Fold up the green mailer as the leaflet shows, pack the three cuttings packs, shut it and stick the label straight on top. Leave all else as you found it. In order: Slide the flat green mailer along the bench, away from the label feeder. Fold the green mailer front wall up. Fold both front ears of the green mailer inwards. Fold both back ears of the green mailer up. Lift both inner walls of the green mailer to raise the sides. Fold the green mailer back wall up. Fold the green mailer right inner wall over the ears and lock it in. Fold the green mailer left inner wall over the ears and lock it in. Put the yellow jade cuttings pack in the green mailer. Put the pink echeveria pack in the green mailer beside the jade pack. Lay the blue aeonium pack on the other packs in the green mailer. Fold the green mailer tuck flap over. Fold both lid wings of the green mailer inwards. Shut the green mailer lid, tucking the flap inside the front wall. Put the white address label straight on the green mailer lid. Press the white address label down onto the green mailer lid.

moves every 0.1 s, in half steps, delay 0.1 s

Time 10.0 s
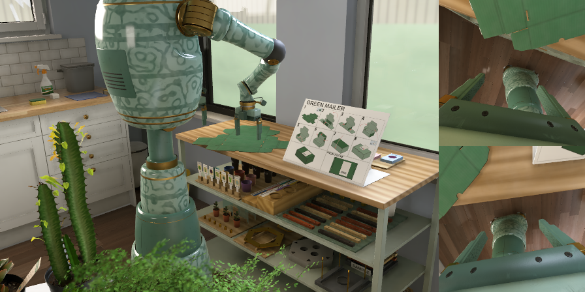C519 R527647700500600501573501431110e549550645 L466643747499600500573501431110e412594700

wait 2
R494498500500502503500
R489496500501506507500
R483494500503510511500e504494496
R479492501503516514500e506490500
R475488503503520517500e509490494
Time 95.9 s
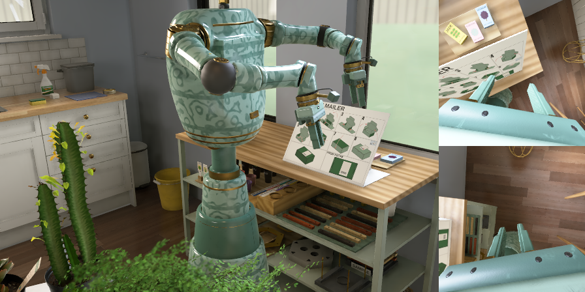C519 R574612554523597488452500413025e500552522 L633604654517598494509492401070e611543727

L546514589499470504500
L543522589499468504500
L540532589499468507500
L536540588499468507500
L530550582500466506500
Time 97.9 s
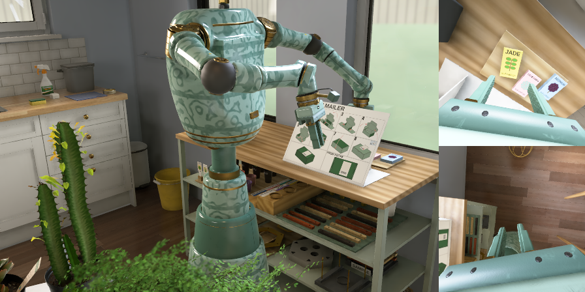C519 R574612554523597488452500413025e500552522 L654653717500600500590500456070e602553739

L499518501
L494550506500498500500e509522477
L494574508500494500500
L496578510
L496572507501498499500
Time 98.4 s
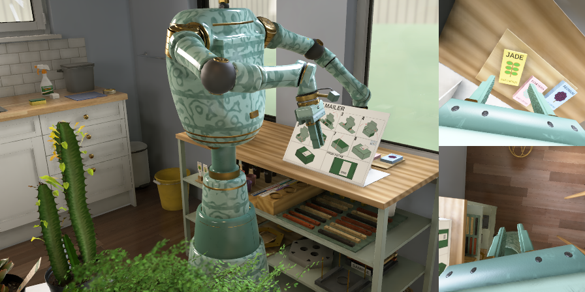C519 R574612554523597488452500413025e500552522 L653665719499600500591501458070e603558734

L499562504
L499542501
L500518500
hold
hold
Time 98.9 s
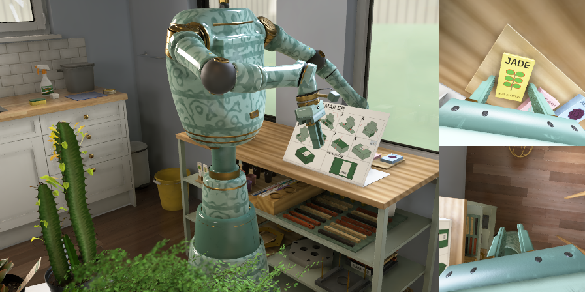C519 R574612554523597488452500413025e500552522 L653676720500600501591500459070e603569726

L500498500499500499497
hold
L499500501500500500497
hold
L499498499500500500497
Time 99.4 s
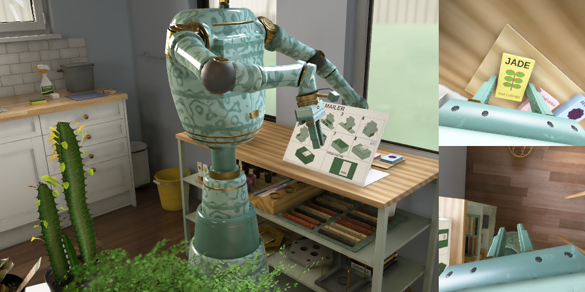C519 R574612554523597488452500413025e500552522 L653676720500600500591500459064e603569727

L499498499
L500498500500500500497
hold
L500500500500500500497
hold
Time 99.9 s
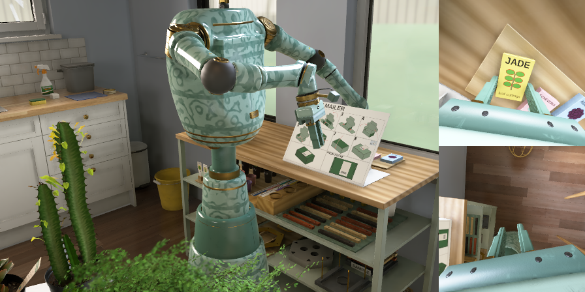C519 R574612554523597488452500413025e500552522 L653676719500600500591500459056e603569727

L499500501500500500497
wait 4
L500500500
hold
hold
L500488500
L499474501
L493456504
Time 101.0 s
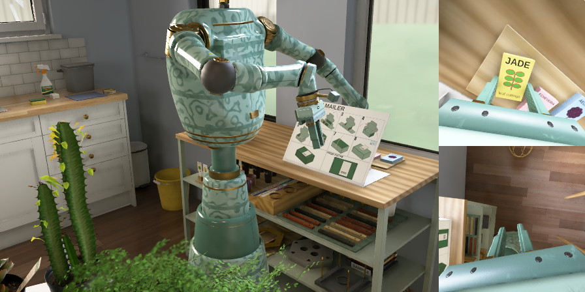C519 R574612554522597488452500413025e500552522 L653674720500600500591500459055e603568727

L484442510
L477426517
L469418522
L459420529
L454426534
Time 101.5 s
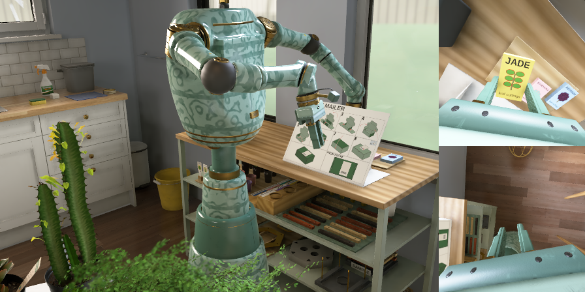C519 R574612554522597488452500413025e500552522 L647656723501600500591499459055e600553741

L457436531
L466446525
L480470514
L493490504
hold
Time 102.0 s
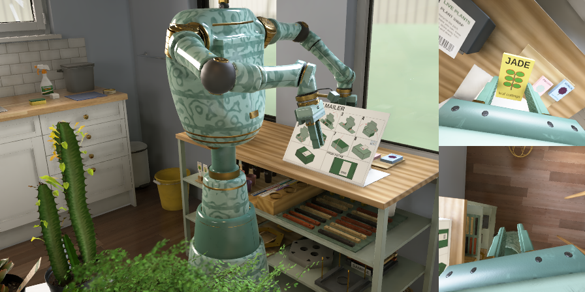C519 R574612554523597488452500413025e500552522 L639643730501600500591500459055e590540753

hold
B499500501
B493501511
B483502528
B474502544
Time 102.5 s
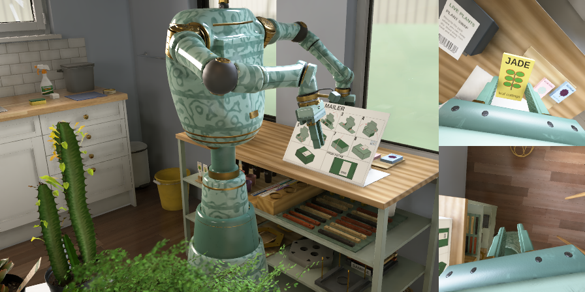C519 R575612556523597488454500411025e501552523 L636643733500600501592500461055e588540755

B468502553
L496498504 B468503552
B474502542
B485501525
hold
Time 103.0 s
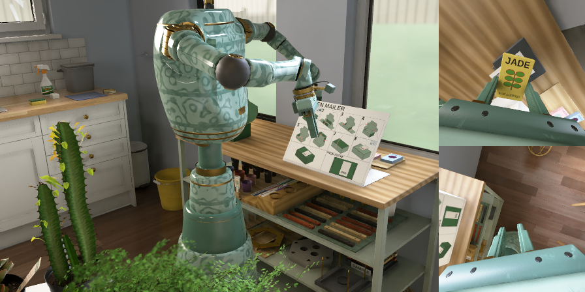C519 R576611581525597492470500405025e511552534 L605643766500600500597500478055e556540778

hold
hold
hold
hold
hold
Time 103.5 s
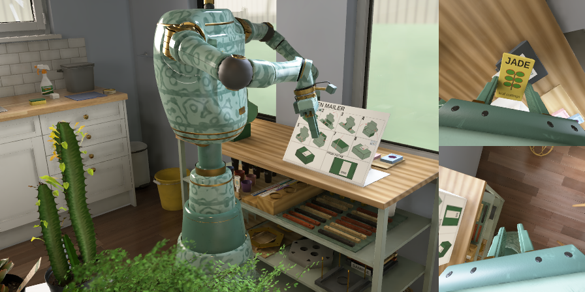C519 R577612581525597492470500405025e511552535 L605643766500600500598500478055e553540779

hold
hold
hold
hold
hold
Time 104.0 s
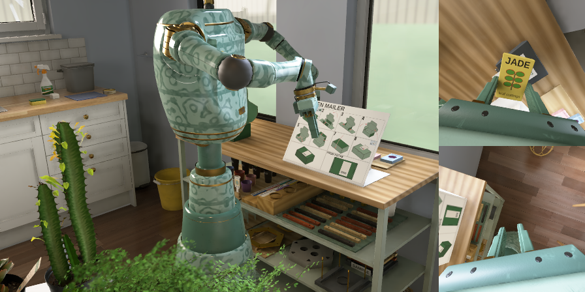C519 R577612581525597492470500405025e511552535 L605643766500600500598500478055e553540780

L500498500
hold
L500498500
hold
L492500500500502500500
L463506497501506499500e480490508
Re500502500 L432510497501510499500e455496522
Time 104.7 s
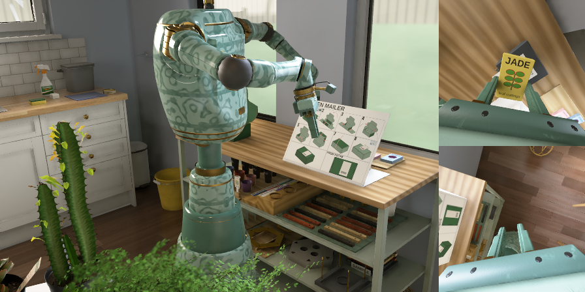C519 R577612581525597492470500405025e511552535 L605643766500600500597500477055e553540780

L410512496500514497500e440494525
L388516495499518499500e428492526
L387512499500516500500e428488526
L394506509501516501500e428484521
L398504513500516500500e424486516
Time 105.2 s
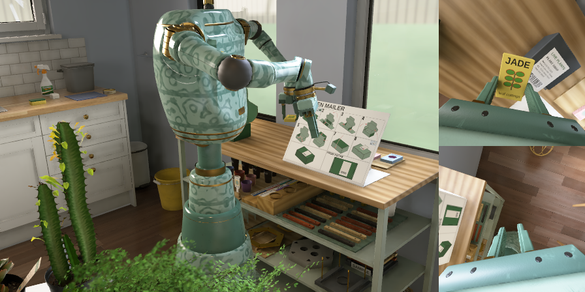C519 R577612581525597492470500405025e511552535 L581646765502600501594499465055e537537786

L398502519500516500500e426484511
L399500526500516500500e428478507
L401500533500516500500e429474502
L404500539500514500500e434472498
L406502547501514501500e445470495
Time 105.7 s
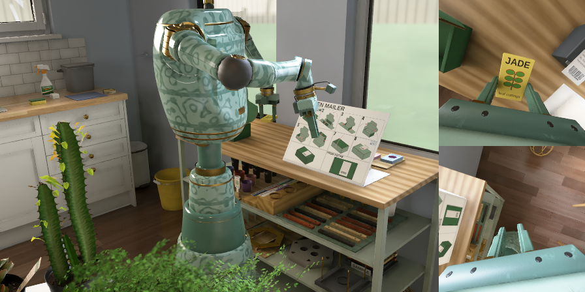C519 R577612581525597492470500405025e511552535 L553647771503600501587498451055e517532788

L410504554500516503500e460470494
L416506560500516503500e482470496
L420510567500514503500
L432512565500512503500
L457508548500510500500
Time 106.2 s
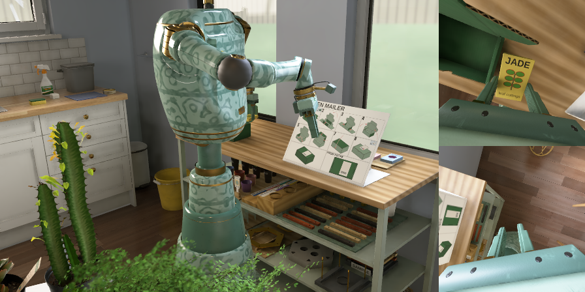C519 R577612581525597492470500405025e511552535 L529648786501600501579499439055e509524787

L474504525496506501500e551498500
L480504520499504501500e575502502
L484506530506504500500e581508496
L483506531504506501500e569516493
L483506525500506500500e555520493
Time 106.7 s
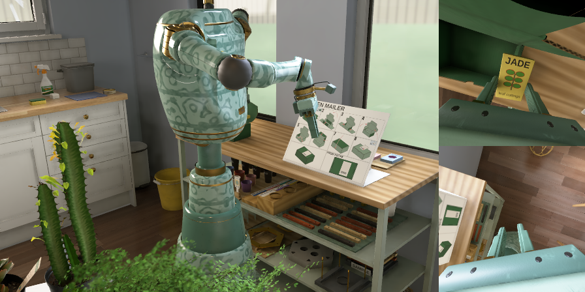C519 R577612581525597492470500405025e511552535 L520650795501600501575500434055e526524787

L477508528500506500500e558528491
L467510544500508500500e568552486
L466512545499508501500e554558489
L480508525e523536495
Le504510499
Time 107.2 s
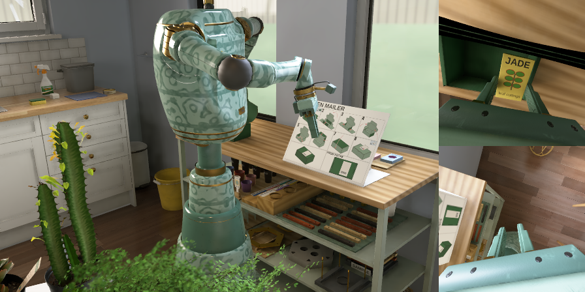C519 R577612581525597492470500405025e511552535 L513653805500600500571500429055e542535784

L497498500
hold
L499508501
L493528504500496500500
L489552506500494500500
